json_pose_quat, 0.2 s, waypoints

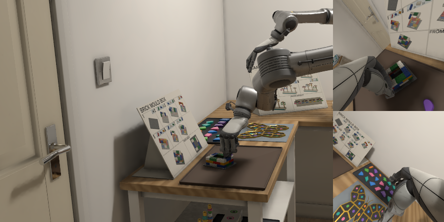R 523 -422 297, 0 0 -100, 100 0 0, 104, tips 9 -10 133, 25 112 135, 7 113 135, -11 113 131. L 639 75 37, 2 -1 -100, -46 -89 0, 0, tips 19 -44 119, 20 -54 120, 7 -47 71, -11 -45 63. Camera 470 1637 528, 24 -95 -19, -97 -23 -6
{"right": {"position": [0.523, -0.422, 0.297], "rotation": [0.000, -0.707, -0.707, 0.000], "gripper": 0.104, "thumb": [0.009, -0.010, 0.133], "index": [0.025, 0.112, 0.135], "middle": [0.007, 0.113, 0.135], "ring": [-0.011, 0.113, 0.131]}, "left": {"position": [0.639, 0.075, 0.037], "rotation": [0.001, 0.971, -0.239, 0.010], "gripper": 0.000, "thumb": [0.019, -0.044, 0.119], "index": [0.020, -0.054, 0.120], "middle": [0.007, -0.047, 0.071], "ring": [-0.011, -0.045, 0.063]}}

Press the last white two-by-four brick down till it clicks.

{"right": {"position": [0.525, -0.422, 0.297], "rotation": [0.000, -0.707, -0.707, 0.001]}, "left": {"position": [0.637, 0.075, 0.020], "rotation": [0.000, 0.971, -0.237, 0.003], "thumb": [0.022, -0.067, 0.110], "index": [0.024, -0.035, 0.110], "middle": [0.007, -0.047, 0.069], "ring": [-0.011, -0.046, 0.061]}}
